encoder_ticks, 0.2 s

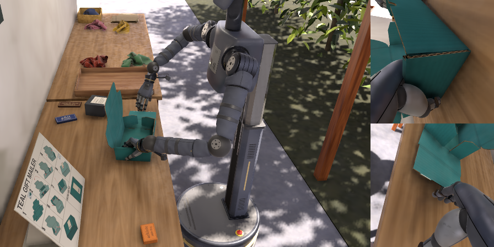R joints 23 72 -60 101 86 -32 -53, 403 -343 42, 8 -14 -99, 43 90 -10, 96, tips 16 -12 123, 21 104 125, 4 106 125, -13 107 122, -28 103 103. L joints 21 34 -46 84 77 -34 -104, 536 120 21, 65 -11 -75, 17 99 0, 4, tips 14 -36 124, 21 -55 125, 4 -55 125, -12 -55 121, -28 -53 109. Torso joints 809. Base. Camera 565 1479 1062, -18 -83 -53, -98 19 5
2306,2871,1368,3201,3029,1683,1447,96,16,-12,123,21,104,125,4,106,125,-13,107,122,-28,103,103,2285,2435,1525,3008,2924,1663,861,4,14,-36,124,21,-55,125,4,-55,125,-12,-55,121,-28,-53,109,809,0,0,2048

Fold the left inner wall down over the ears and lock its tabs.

2341,2877,1391,3211,3108,1602,1392,96,15,-13,123,22,106,124,4,106,125,-13,107,122,-28,104,102,2283,2434,1527,2998,2941,1666,834,0,17,-53,119,21,-48,122,4,-51,123,-12,-55,121,-27,-52,109,808,0,0,2048
